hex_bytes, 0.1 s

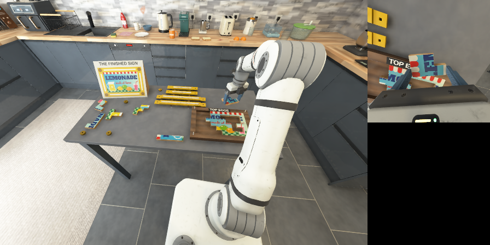R 303 504 597, 1 100 0, 95 -1 30, 88. Base. Head 9 50. Camera 594, 0 77 64, 100 0 0

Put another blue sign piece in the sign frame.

7B17258017F5806ABE49C800800800800800
